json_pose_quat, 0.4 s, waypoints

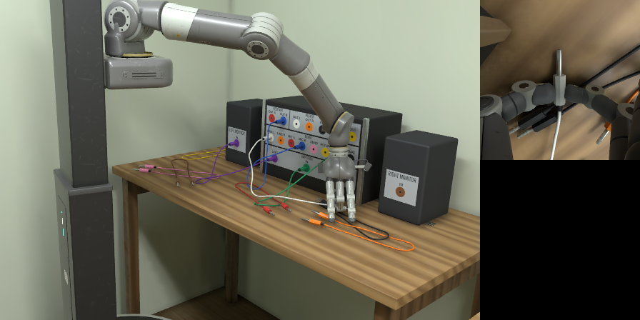R 639 -292 4, 1 -14 -99, -58 -81 11, 7, tips 0 -17 157, 30 108 170, 0 14 159, -30 108 170. Camera -419 -1528 599, 47 84 -27, 88 -48 3
{"arm": {"position": [0.639, -0.292, 0.004], "rotation": [0.065, 0.950, -0.303, 0.024], "gripper": 0.007, "thumb": [0.000, -0.017, 0.157], "index": [0.030, 0.108, 0.170], "middle": [0.000, 0.014, 0.159], "ring": [-0.030, 0.108, 0.170]}}

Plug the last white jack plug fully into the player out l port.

{"arm": {"position": [0.625, -0.294, 0.033], "rotation": [0.057, 0.951, -0.304, 0.028], "gripper": 0.000, "thumb": [0.000, 0.002, 0.146], "middle": [0.000, -0.017, 0.138], "ring": [-0.030, 0.100, 0.174]}}
